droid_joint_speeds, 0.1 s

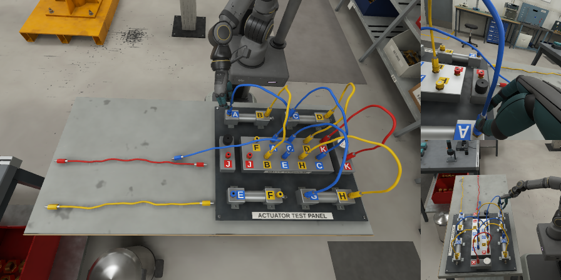R joints 32 -1 -3 120 55 37 -37, 461 -132 933, 21 45 -87, 90 -44 0, 7, tips 13 25 104, 13 53 105, 5 37 62. Torso joints 430. Base. Camera 876 -219 1482, -45 4 -89, -2 100 5

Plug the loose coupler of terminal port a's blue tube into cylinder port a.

[0.00, 0.00, 0.00, 0.00, 0.00, 0.00, 0.00, 0.98, 0.006, 0.023, 0.000, 0.001, -0.018, 0.001, 0.000, 0.000, 0.000, 0.000, 0.000, 0.000, 0.00]
